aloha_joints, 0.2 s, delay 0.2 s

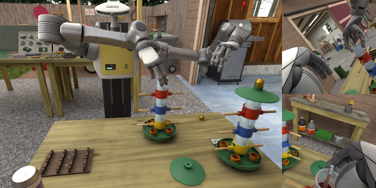R joints 104 33 -80 114 61 -75 122, 592 157 274, 4 37 -93, 100 -7 1, 40, tips 14 22 134, 26 78 135, 7 78 135, -11 47 60. L joints 15 78 22 106 123 -69 -29, 552 434 312, 29 -40 -87, -51 70 -50, 66, tips 12 -10 134, 25 -92 136, 7 -92 135, -11 -44 72. Torso joints 573. Base. Camera 1238 -66 513, -89 19 -41, 20 98 1
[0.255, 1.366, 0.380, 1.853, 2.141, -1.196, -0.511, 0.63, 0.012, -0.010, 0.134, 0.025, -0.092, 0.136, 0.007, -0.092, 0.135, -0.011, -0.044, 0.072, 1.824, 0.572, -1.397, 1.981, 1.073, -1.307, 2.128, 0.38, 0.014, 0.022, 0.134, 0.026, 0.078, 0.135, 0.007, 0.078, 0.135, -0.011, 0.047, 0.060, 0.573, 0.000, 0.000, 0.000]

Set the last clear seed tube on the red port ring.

[0.256, 1.366, 0.379, 1.852, 2.140, -1.196, -0.511, 0.64, 0.012, -0.010, 0.134, 0.025, -0.092, 0.136, 0.007, -0.092, 0.135, -0.011, -0.044, 0.071, 1.815, 0.569, -1.403, 1.984, 1.061, -1.306, 2.134, 0.24, 0.016, 0.044, 0.129, 0.024, 0.068, 0.132, 0.006, 0.066, 0.131, -0.011, 0.046, 0.060, 0.573, 0.000, 0.000, 0.000]
